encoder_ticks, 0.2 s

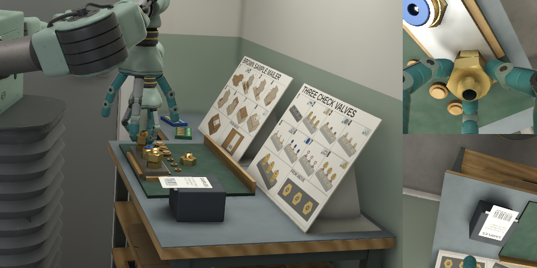R joints 106 35 -81 117 -114 124 131, 403 -135 256, 0 0 -100, 0 100 0, 142, tips 0 -82 147, 71 41 147, -71 41 147. L joints 99 77 -108 119 -122 97 -156, 380 408 71, 0 0 -100, -98 -21 0, 36, tips 0 26 146, 23 -13 146, -22 -12 146. Torso joints 324. Base. Camera 502 -1451 572, 2 97 -25, 100 0 7
3249,2450,1124,3374,753,3460,3536,142,0,-82,147,71,41,147,-71,41,147,3170,2923,821,3398,656,3148,277,36,0,26,146,23,-13,146,-22,-12,146,324,0,0,2048

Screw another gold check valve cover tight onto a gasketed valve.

3249,2450,1124,3374,753,3461,3536,142,0,-82,147,71,41,147,-71,41,147,3170,2923,822,3396,656,3149,284,38,0,28,146,25,-14,147,-24,-13,147,324,0,0,2048
